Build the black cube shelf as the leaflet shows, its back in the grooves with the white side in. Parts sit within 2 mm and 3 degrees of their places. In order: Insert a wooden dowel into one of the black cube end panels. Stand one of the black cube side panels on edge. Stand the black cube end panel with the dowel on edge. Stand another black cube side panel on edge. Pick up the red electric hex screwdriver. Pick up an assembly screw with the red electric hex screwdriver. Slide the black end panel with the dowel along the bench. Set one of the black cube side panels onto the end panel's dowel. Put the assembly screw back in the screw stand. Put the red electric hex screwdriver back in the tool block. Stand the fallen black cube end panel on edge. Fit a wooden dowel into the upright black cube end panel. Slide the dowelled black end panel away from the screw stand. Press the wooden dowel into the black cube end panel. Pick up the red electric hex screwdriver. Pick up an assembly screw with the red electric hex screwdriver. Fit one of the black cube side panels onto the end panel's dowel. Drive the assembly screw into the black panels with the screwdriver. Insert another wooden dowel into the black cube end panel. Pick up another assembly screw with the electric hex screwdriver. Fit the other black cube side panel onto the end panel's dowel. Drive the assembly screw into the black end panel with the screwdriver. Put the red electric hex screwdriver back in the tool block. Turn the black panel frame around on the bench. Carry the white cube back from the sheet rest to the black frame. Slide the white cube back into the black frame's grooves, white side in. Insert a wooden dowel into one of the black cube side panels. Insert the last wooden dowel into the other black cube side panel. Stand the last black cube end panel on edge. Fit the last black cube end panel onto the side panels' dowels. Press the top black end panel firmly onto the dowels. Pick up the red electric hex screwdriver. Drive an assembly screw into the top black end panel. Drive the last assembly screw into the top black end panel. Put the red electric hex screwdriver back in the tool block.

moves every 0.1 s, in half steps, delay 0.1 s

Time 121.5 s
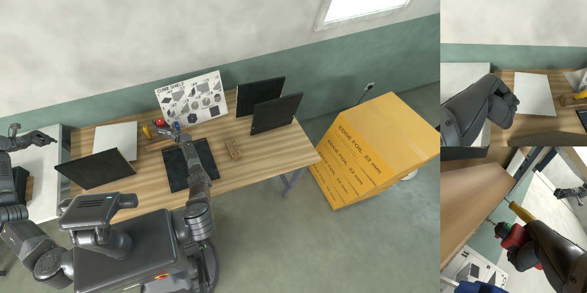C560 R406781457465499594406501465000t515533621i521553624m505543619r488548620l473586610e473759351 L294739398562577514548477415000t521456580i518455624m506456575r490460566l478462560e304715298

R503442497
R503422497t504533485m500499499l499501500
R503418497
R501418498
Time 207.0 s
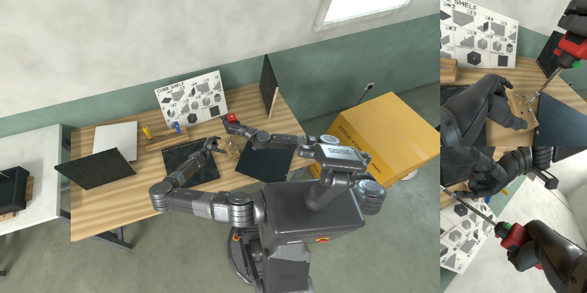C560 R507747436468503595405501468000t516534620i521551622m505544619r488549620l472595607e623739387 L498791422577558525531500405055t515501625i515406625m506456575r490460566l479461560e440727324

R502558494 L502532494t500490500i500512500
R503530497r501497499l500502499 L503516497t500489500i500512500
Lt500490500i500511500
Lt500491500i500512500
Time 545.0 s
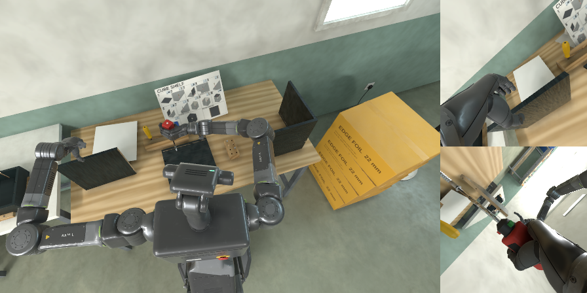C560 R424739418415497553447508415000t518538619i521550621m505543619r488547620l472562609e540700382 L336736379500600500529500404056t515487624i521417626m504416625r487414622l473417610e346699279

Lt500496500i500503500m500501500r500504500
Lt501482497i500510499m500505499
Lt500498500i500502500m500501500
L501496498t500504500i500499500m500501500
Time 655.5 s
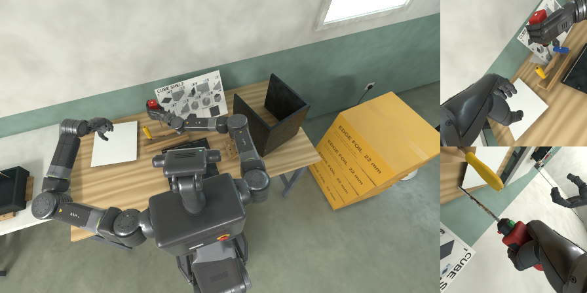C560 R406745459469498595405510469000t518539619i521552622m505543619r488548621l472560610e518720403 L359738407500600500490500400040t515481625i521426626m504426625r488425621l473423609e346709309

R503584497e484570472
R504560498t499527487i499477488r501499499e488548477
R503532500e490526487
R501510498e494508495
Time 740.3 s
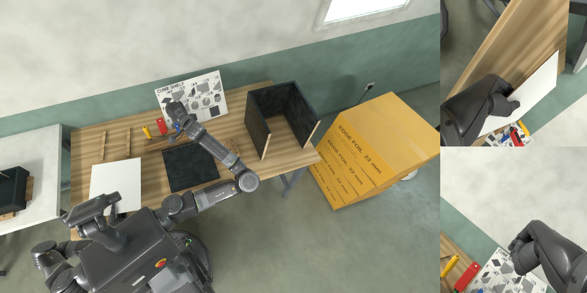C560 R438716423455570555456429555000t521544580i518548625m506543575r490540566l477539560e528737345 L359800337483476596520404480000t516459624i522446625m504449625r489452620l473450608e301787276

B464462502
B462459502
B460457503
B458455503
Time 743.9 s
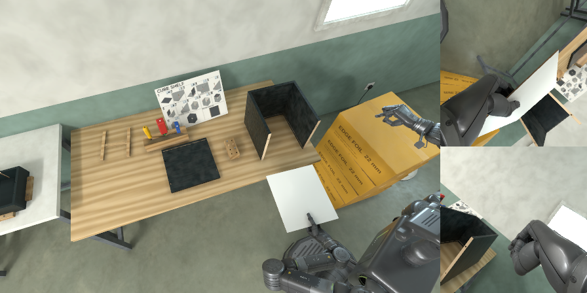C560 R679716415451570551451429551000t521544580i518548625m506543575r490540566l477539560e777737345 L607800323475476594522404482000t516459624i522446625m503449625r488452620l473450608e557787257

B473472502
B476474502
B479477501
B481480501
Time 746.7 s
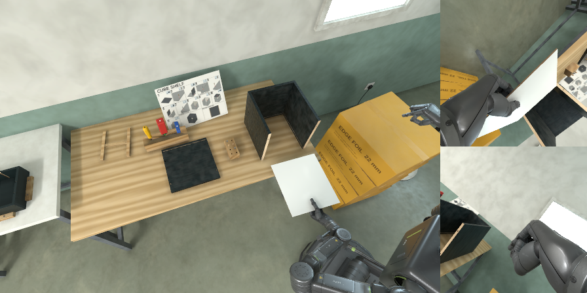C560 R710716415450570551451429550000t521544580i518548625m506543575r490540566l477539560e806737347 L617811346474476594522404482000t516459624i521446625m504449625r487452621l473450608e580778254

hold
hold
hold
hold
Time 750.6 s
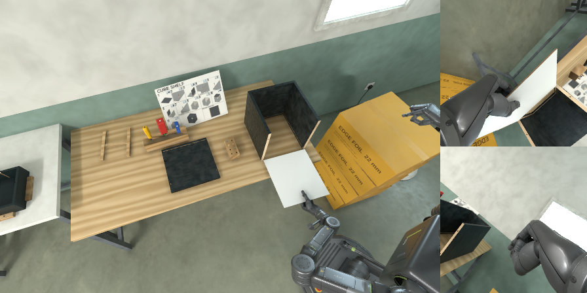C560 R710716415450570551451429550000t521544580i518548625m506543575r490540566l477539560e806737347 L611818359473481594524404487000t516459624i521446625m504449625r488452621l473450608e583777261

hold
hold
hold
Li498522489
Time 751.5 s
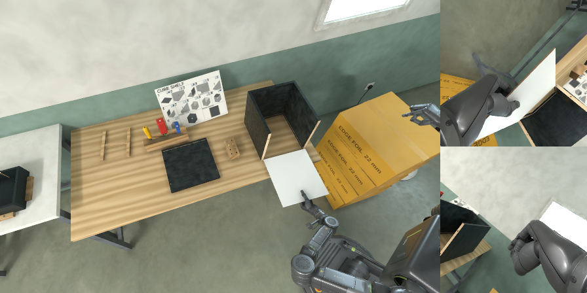C560 R710716415450570551451429550000t521544580i518548625m506543575r490540566l477539560e806737347 L610818360474481595524404487000t516459624i521446625m504449625r488453620l473450608e582777260

hold
L496496499502500504500
hold
L496498499502502501500
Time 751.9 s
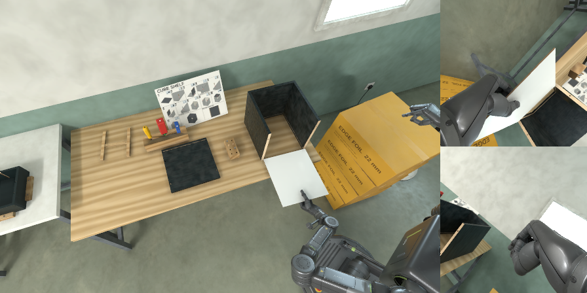C560 R710716416450570551451429550000t521544580i518548625m506543575r490540566l477539560e806737347 L610818360475480595526404487000t516459624i521446625m504449625r488453620l473450608e582777261

L496498499
L493498499
L493498499500502500500
L494498501500504500500
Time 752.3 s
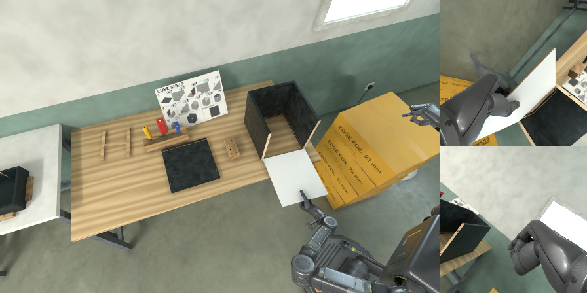C560 R710716415450570551451429550000t521544580i518548625m506543575r490540566l477539560e806737347 L609818360476480595526404486000t516459624i521446625m504449625r488453620l473450608e582776260

L494496501
hold
hold
L497498500
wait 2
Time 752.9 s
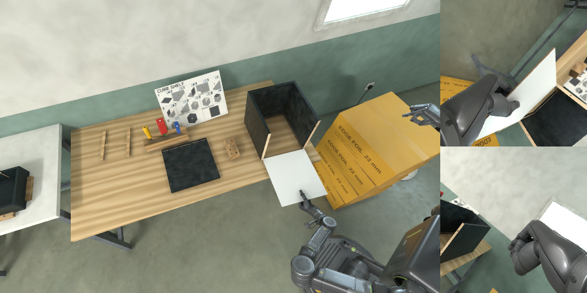C560 R710716415450570551451429550000t521544580i518548625m506543575r490540566l477539560e806737347 L609818360477481595526404487000t516459624i521446625m504449625r488453621l473450608e581775259

L504498498503498500500
L510498498503496500500
L513496497
L505496497502498501500
hold
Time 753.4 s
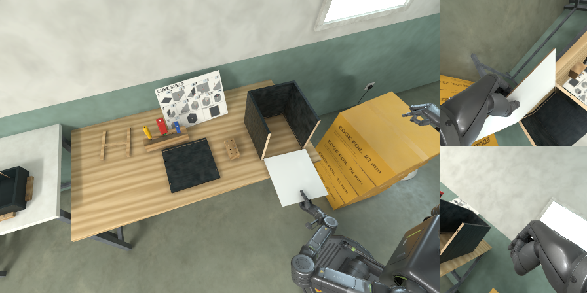C560 R710716416450570551451429550000t521544580i518548625m506543575r490540566l477539560e806737347 L610818360475480595526404487000t516459624i521446625m504449625r488453620l473450608e582776260

hold
L497498500
L494498501502502501500
L492496501
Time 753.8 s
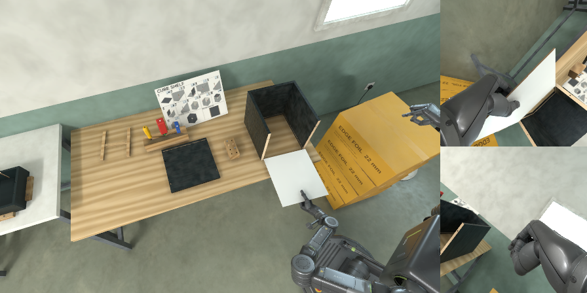C560 R710716415450570551451429550000t521544580i518548625m506543575r490540566l477539560e806737347 L610818360475480595526404487000t516459624i521446625m504449625r488453620l473450608e582776260

L493496499502504501500
L496498499
L496498499
hold
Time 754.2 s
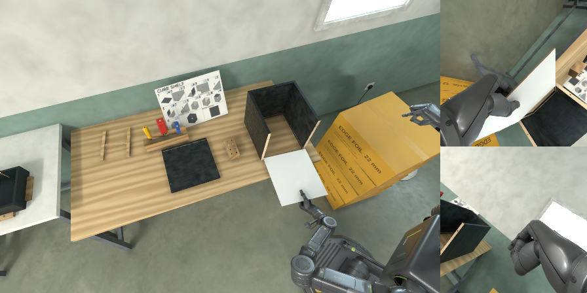C560 R710716415450570551451429550000t521544580i518548625m506543575r490540566l477539560e806737347 L609818360477480595526405486000t516459624i521446625m504449625r488453620l473450608e582776260

hold
hold
L502498501501498498500
L503498505501496498500
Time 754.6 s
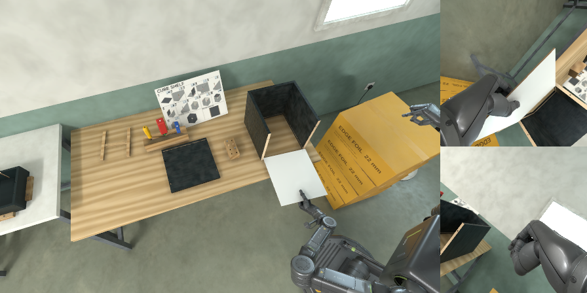C560 R710716416450570551451429550000t521544580i518548625m506543575r490540566l477539560e806737347 L609818360477480595526405486000t516459624i521446625m504449625r488453620l473450608e582775260

hold
L502496504
L502496501502498501500
L503496503
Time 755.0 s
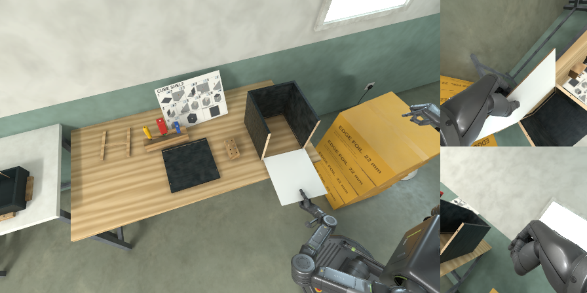C560 R710716416450570551451429550000t521544580i518548625m506543575r490540566l477539560e806737347 L609818361475480595526404487000t516459624i521446625m504449625r488453620l473450608e582776261

L503498503
L503498503503498500500
L503498503
hold
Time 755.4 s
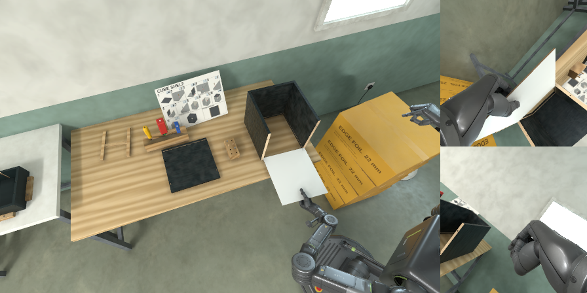C560 R710716416450570551451429550000t521544580i518548625m506543575r490540566l477539560e806737347 L610818362474480595526404487000t516459624i521446625m504449625r488453620l473450608e583777262

L502496501502498501500
hold
hold
hold
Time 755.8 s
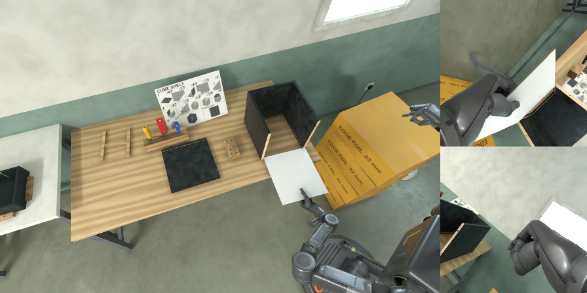C560 R710716415450570551451429550000t521544580i518548625m506543575r490540566l477539560e806737347 L610818362473480594527404487000t516459624i521446625m504449625r488453620l473450608e584777263

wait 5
L502498491
L503498484
L501498483500498500500
L496496489
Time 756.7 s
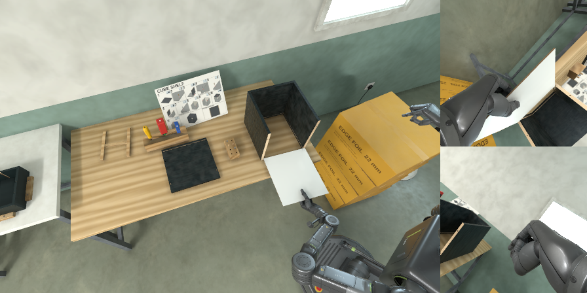C560 R710716416450570551451429550000t521544580i518548625m506543575r490540566l477539560e806737347 L611818361473480594527404487000t516459624i520446625m504449625r488453620l473450608e583777262

L494496495500498500500
hold
hold
L500498497502500501500
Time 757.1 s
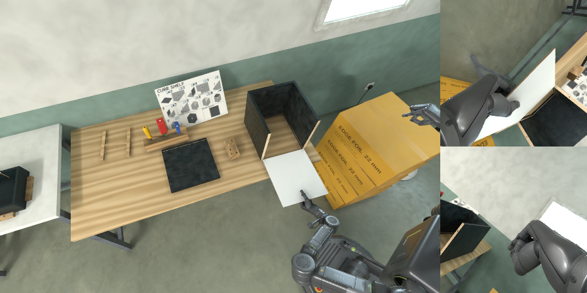C560 R710716416450570551451429550000t521544580i518548625m506543575r490540566l477539560e806737347 L610818360472481594527404489000t516459624i520446625m504449625r488453620l473450608e583777262

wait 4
L500496500
hold
hold
hold
L497498500
L496498502502502501500
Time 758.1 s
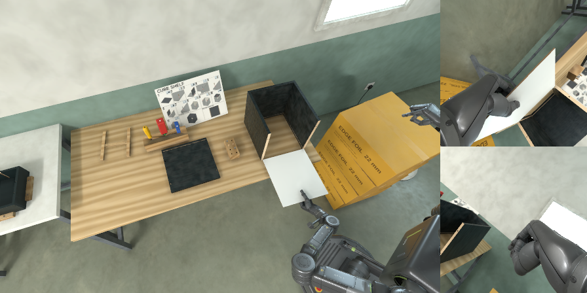C560 R710716416450570551451429550000t521544580i518548625m506543575r490540566l477539560e806737347 L610818360472481594527404489000t516459624i520446625m504449625r488453620l473450608e583777262

hold
hold
L500496497503500500500
hold
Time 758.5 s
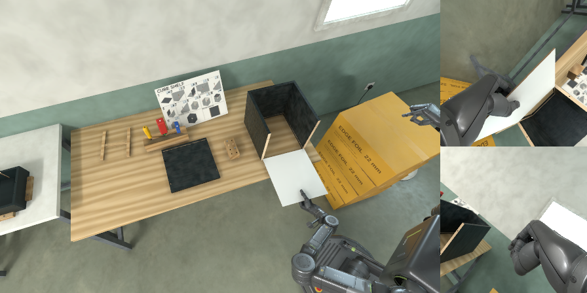C560 R710716416450570551451429550000t521544580i518548625m506543575r490540566l477539560e806737347 L610818360473481595527404488000t516459624i520446625m504449625r488453620l473450608e583777262

hold
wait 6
L500498500
L500500500
hold
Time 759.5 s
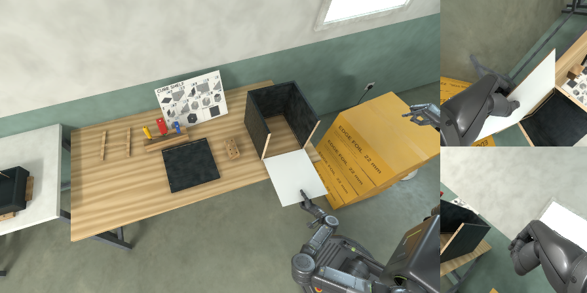C560 R710716415450570551451429550000t521544580i518548625m506543575r490540566l477539560e806737347 L610818360473481594527404488000t516459624i520446625m504449625r488453620l473450608e583777262

L500498500t500456471m501517489r500502499
L500496503
L498496506
hold
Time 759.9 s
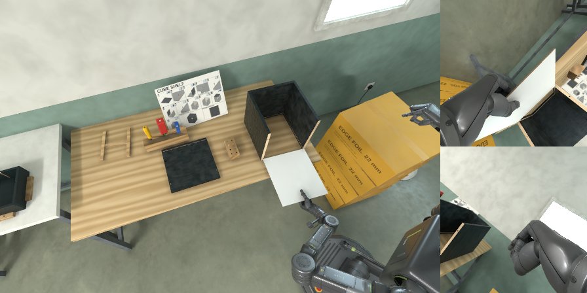C560 R710716415450570551451429550000t521544580i518548625m506543575r490540566l477539560e806737347 L610818361473481594527404488000t515459624i520446625m504449625r488453620l473450608e583777262

hold
hold
hold
hold
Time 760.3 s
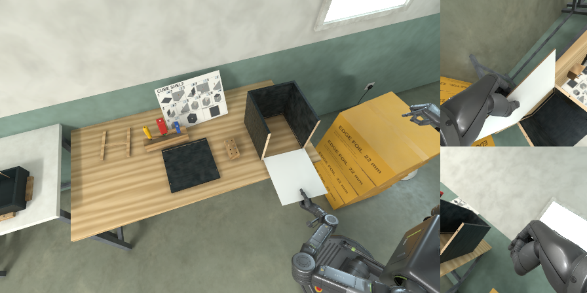C560 R710716416450570551451429550000t521544580i518548625m506543575r490540566l477539560e806737347 L609818362473481594527404488000t515459624i520446625m504449625r488453620l473450608e583777262

hold
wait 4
L497498497
L494498498
L494496498
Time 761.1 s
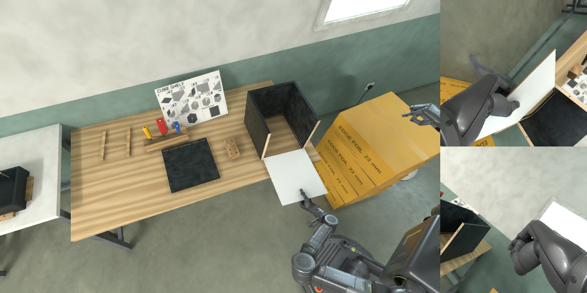C560 R710716416450570551451429550000t521544580i518548625m506543575r490540566l477539560e806737347 L609818361473481594527404488000t515459624i520446625m504449625r488453620l473450608e583777262

L494496498
hold
hold
hold
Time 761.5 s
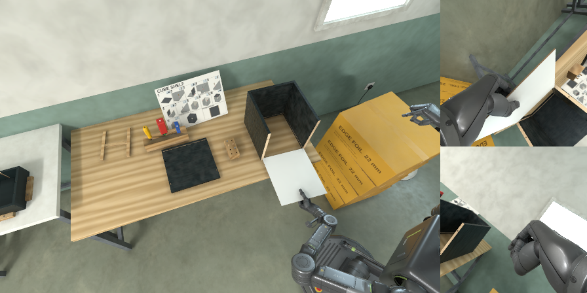C560 R710716415450570551451429550000t521544580i518548625m506543575r490540566l477539560e806737347 L608818361473481594527404488000t515459624i520446625m504449625r488453620l473450608e583777262

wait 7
L498496499
hold
L498494499503500500500
hold
hold
hold
hold
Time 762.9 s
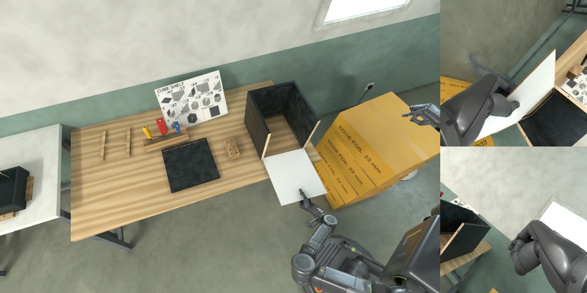C560 R710716416450570551451429550000t521544580i518548625m506543575r490540566l477539560e806737347 L608817361473480594527404488000t515459624i520446625m504449625r488453620l473450608e583776261

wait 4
L500498500
L500498503
hold
L500498500
L500498500
hold
L500498500
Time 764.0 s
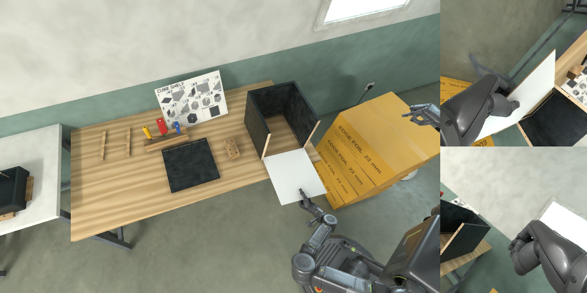C560 R710716416450570551451429550000t521544580i518548625m506543575r490540566l477539560e806737347 L608818362473480594527404488000t515459624i520446625m504449625r488453620l473450608e583777262

L500498500
L500498503
L500498503500498500500
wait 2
L500496500503500500500
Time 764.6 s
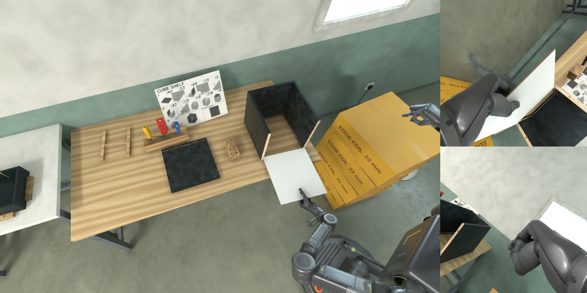C560 R710716415450570551451429550000t521544580i518548625m506543575r490540566l477539560e806737347 L609818363473481594527404488000t515459624i520446625m504449624r488453620l473450608e583777263

hold
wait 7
L500496497502498501500
L501496493e501494506
L502496491502496501500e502496507
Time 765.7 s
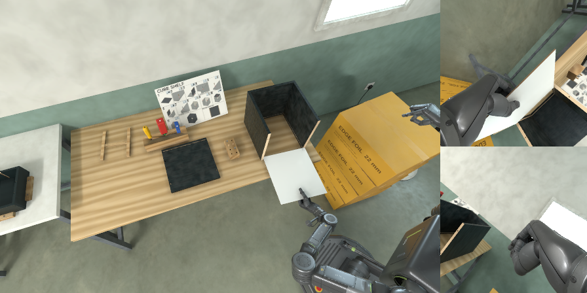C560 R710716415450570551451429550000t521544580i518548625m506543575r490540566l477539560e806737347 L609818363473481594527404488000t515459624i520446625m504449624r488453620l473450608e583777263

L502496491502494501500e503500505
L502498494e505506504
Le502504501
hold
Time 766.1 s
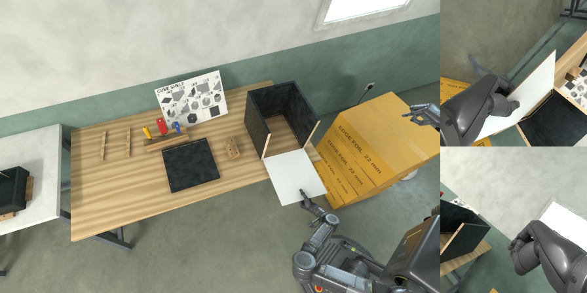C560 R710716416450570551451429550000t521544580i518548625m506543575r490540566l477539560e806737347 L609818361470481593527404489000t515459624i520446625m504449624r488453620l473450608e584776264

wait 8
L497498500
L497498503
L497496503
hold
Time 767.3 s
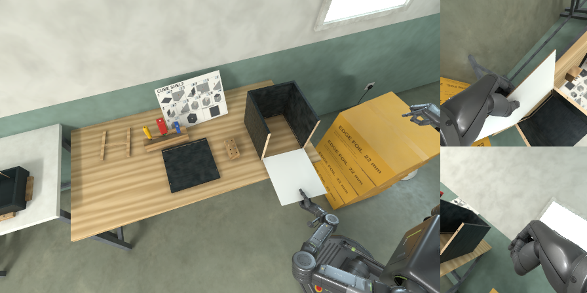C560 R710716415450570551451429550000t521544580i518548625m506543575r490540566l477539560e806737347 L609818362470481593528405489000t515459624i520446625m504449624r488453620l473450608e584776264

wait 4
Lt500456471i499523488m502516490r500501499
hold
hold
L502498504
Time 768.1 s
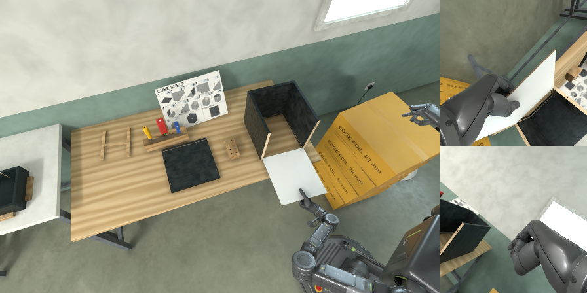C560 R710716416450570551451429550000t521544580i518548625m506543575r490540566l477539560e806737347 L609818362470481593528405489000t515459624i520446625m503449624r488452620l473450608e584776264

L502498510502498501500
L503498513
L498498512
L497498513
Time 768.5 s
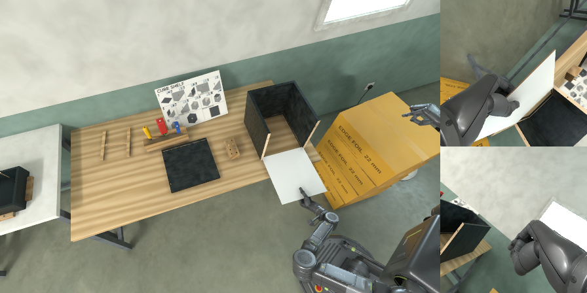C560 R710716416450570551451429550000t521544580i518548625m506543575r490540566l477539560e806737347 L609818364469480593528405489000t515459624i520446625m503449624r488452620l473450608e585777265

L494498513
L494498513
L494498511
L498496506
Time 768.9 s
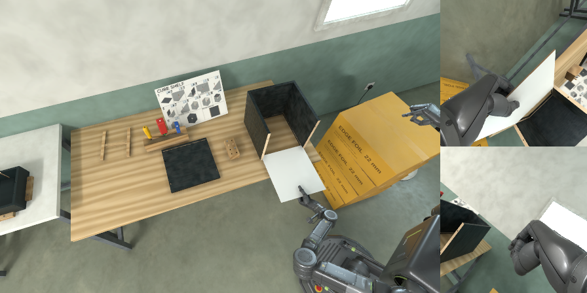C560 R710716416450570551451429550000t521544580i518548625m506543575r490540566l477539560e806737347 L608818367469480593528405489000t515459624i520446625m503449624r488452620l473450608e585777267

hold
Lt500456471i499524488r500501500
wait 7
L498498506
L495498516
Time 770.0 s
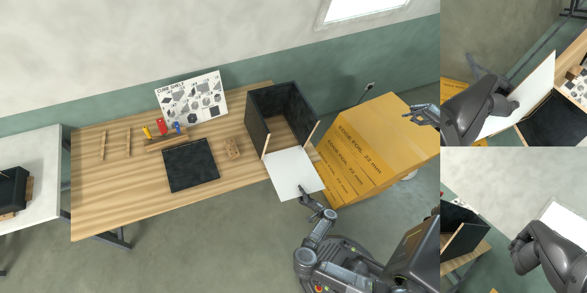C560 R710716416450570551451429550000t521544580i518548625m506543575r490540566l477539560e806737347 L608818367469480593528405489000t515459624i520445625m503449624r487452620l473450608e586776268

L491498527
L489496532
L488496534
L488496537
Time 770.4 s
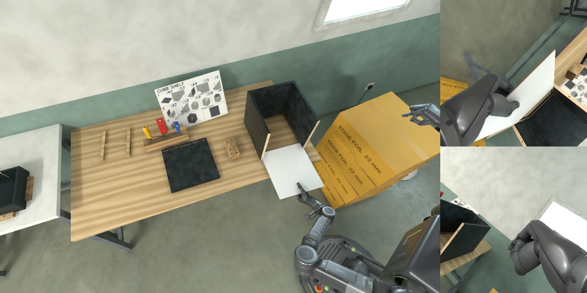C560 R710716416450570551451429550000t521544580i518548625m506543575r490540566l477539560e806737347 L606818372469480593528405489000t515459624i520445625m503449624r487452620l473450608e587776270

L490498535
L490498535
L490496535
L487496536
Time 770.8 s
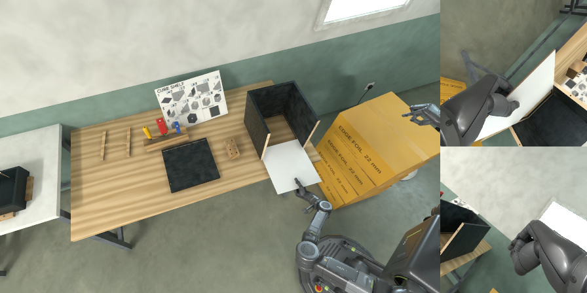C560 R710716416450570551451429550000t521544580i518548625m506543575r490540566l477539560e806737347 L604818379469480593528405489000t515459624i520445625m503449624r487452620l473450608e589776274

L487496536500500500500
L488498534
L493496528
L494498521
